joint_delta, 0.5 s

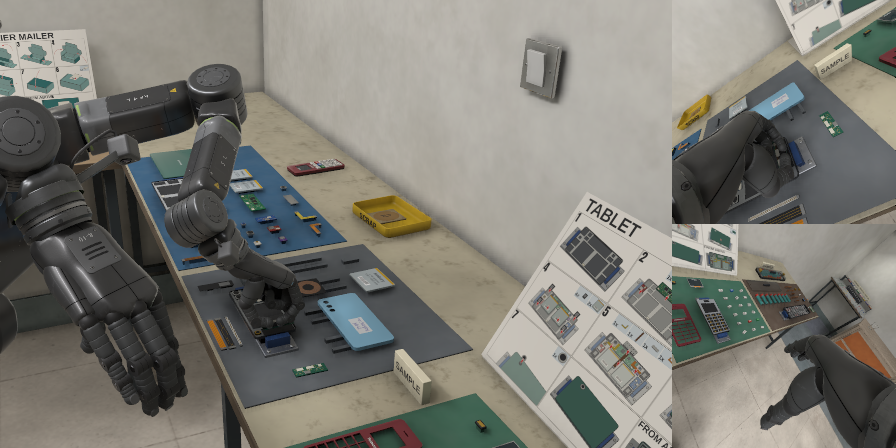R joints 111 66 -71 120 -105 110 -106, 431 -325 253, 0 0 -100, 88 -48 0, 96, tips 15 -12 123, 21 106 124, 4 106 125, -13 107 122, -28 104 102. L joints 109 27 -114 116 57 -83 128, 484 92 29, 8 -11 -99, -86 -51 -1, 0, tips 17 -36 107, 19 -55 108, 6 -45 63, -10 -41 56, -22 -41 51. Torso joints 233. Base. Camera 675 -837 647, -9 90 -42, 99 11 2

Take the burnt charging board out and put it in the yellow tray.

L508502508502511495493500t501491495i502509495m500500499r500499499l500500500 B500500500
